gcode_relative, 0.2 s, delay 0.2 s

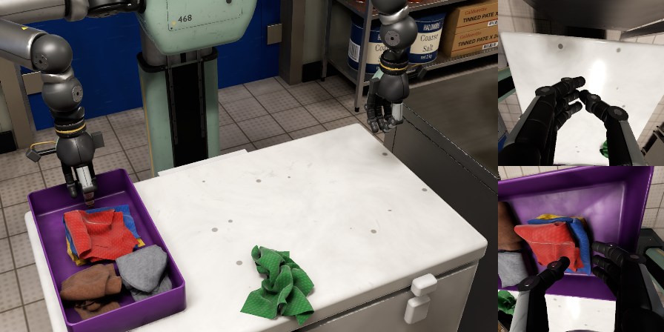R 419 -403 935, 16 0 -99, -99 0 -16, 34, tips 0 -27 145, 23 25 147, 0 25 146, -23 25 147. L 542 269 992, -1 1 -100, 100 -2 -1, 0, tips 0 6 145, 23 -3 146, 0 -9 147, -23 -4 146. Base. Camera 1491 -527 1780, -72 34 -60, 43 90 0

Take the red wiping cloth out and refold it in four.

T1 G91 G1 X2.5 Y-1.3 Z21.0 A0.2 B1.9 C0.0 S34.8
